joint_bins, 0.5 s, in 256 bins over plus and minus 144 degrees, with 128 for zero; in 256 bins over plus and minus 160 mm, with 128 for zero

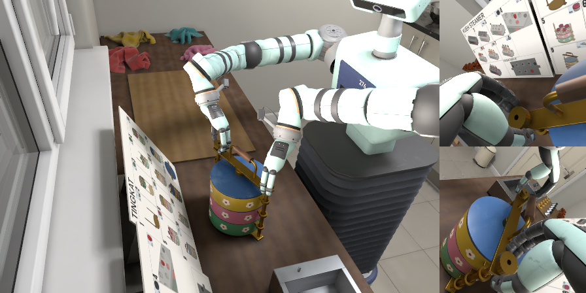R joints 93 20 -53 55 132 -95 -23, 553 69 214, -1 0 -100, -20 98 1, 35, tips 12 15 104, 18 63 106, 4 63 106. L joints 125 68 -113 122 111 -104 162, 477 245 215, 0 0 -100, -60 -80 0, 36, tips 13 -15 104, 18 -63 106, 3 -64 105. Torso joints 223. Base. Camera 777 778 796, -24 -75 -62, -96 26 5

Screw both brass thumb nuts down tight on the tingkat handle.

128 128 128 127 129 127 128 110 128 128 128 128 128 128 128 128 128 128 128 128 128 128 128 128 113 128 128 128 128 128 128 128 128 128 128 128 128 128
